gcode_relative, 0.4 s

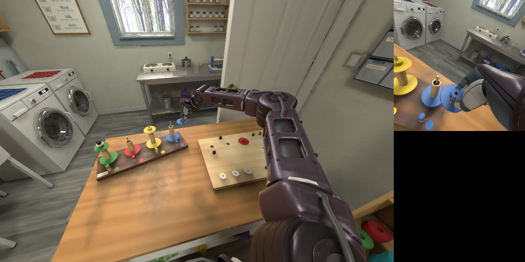R 639 -285 167, 7 34 -94, 98 -21 0, 9, tips 13 24 105, 13 54 106, 5 37 56, -9 35 50, -18 34 45. Base. Head -32 39. Camera 124 -49 549, 65 -41 -64, -53 -85 0

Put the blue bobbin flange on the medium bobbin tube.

G91 G1 X32.5 Y38.7 Z10.6 A0.0 B0.2 C0.0 S0.0
